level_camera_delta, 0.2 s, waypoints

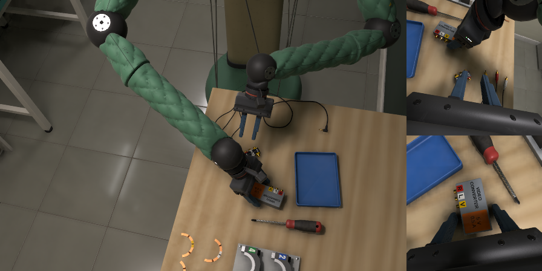R 59 1245 496, 46 87 -21, -42 0 -91, 72. L 29 1159 652, -22 78 -59, -96 -8 25, 28. Camera 1264, -8 87 49, 100 9 0

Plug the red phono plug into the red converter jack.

R500500500500500500461 L500500500
